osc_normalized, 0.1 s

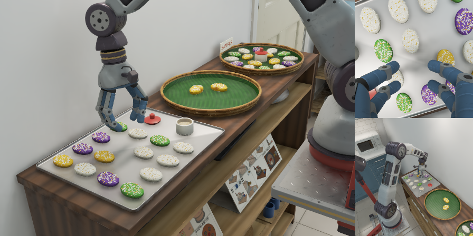R 749 257 79, -16 6 -99, 31 95 0, 44, tips 18 -30 147, 18 30 147, -18 31 147, -18 -31 146. Camera 139 914 544, 50 -73 -46, -83 -56 -3

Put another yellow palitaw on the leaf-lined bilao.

[-0.007, 0.112, -0.031, -0.001, 0.000, 0.106, 0.30, 0.000, 0.000, 0.000, 0.000, 0.000, 0.000, 0.000, 0.000, 0.000, 0.000, 0.000, 0.000]
